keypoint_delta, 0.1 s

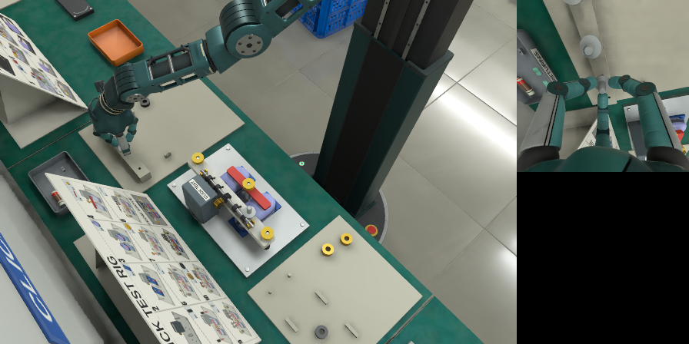R -311 972 647, 0 100 0, 100 0 -8, 22, tips 0 -19 152, 16 10 153, -17 10 153. Base. Camera 1051, 3 86 50, 100 -3 0

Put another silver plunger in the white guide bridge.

R500500500509500499490500501t500504500i496497500m505497500 B500500500
